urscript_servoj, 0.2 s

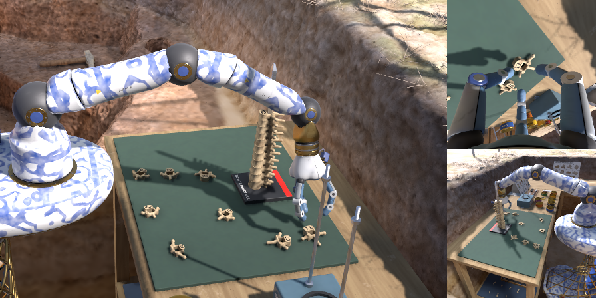R joints 6 67 -5 52 -15 57 80, 692 -163 76, 5 -31 -95, 17 -94 31, 48, tips 0 -24 146, 31 18 146, -31 18 146. Torso joints 575. Base. Camera 47 -1475 1110, 25 82 -52, 96 -26 6
servoj([0.1005, 1.1610, -0.0849, 0.9061, -0.2687, 0.9992, 1.4009])
rq_move(169)
set_thumb([0.000, -0.024, 0.146])
set_index([0.031, 0.018, 0.146])
set_middle([-0.031, 0.018, 0.146])
set_torso([0.575])
set_base([0.000, 0.000, 0.0000])

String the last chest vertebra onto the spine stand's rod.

servoj([0.0981, 1.1695, -0.0865, 0.9093, -0.2702, 0.9821, 1.4045])
rq_move(168)
set_thumb([0.000, -0.024, 0.147])
set_index([0.032, 0.018, 0.147])
set_base([0.000, 0.000, -0.0001])
